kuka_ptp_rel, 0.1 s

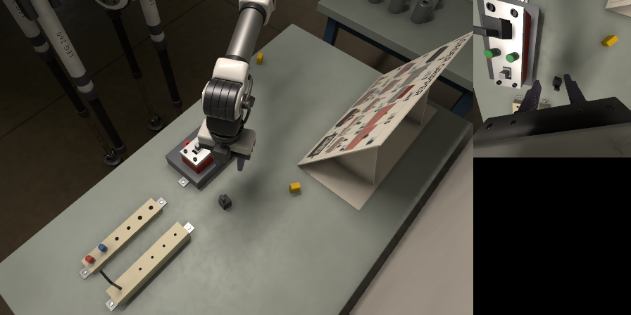R joints -38 103 94 102 78 84 2, 731 -118 122, 0 1 -100, 91 42 0, 46. Torso joints 670. Base. Camera 1019 -389 823, -35 36 -87, 74 67 -2

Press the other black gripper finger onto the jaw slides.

PTP_REL {A1 1.29, A2 0.23, A3 0.83, A4 -0.95, A5 0.01, A6 -0.62, A7 -7.33}
